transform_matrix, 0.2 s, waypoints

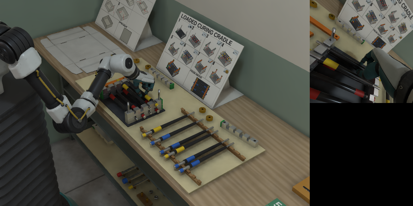R 475 -389 63, 1 0 -100, 90 -43 1, 6, tips 15 32 124, 16 61 125, 7 45 63, -10 43 56, -22 42 51. Base. Camera -828 -1203 1138, 70 41 -59, 50 -87 0
matrix: 0.431 0.902 0.005 0.475 0.902 -0.431 -0.002 -0.389 0.001 0.005 -1.000 0.063; gripper: 0.006; thumb: 0.015 0.032 0.124; index: 0.016 0.061 0.125; middle: 0.007 0.045 0.063; ring: -0.010 0.043 0.056; little: -0.022 0.042 0.051
base: 0.000 0.000 0.000

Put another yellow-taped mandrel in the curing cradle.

matrix: 0.424 0.906 0.004 0.476 0.906 -0.424 -0.001 -0.390 0.001 0.004 -1.000 0.078; gripper: 0.005; thumb: 0.015 0.033 0.124; index: 0.016 0.060 0.125; middle: 0.007 0.045 0.062; ring: -0.011 0.043 0.055
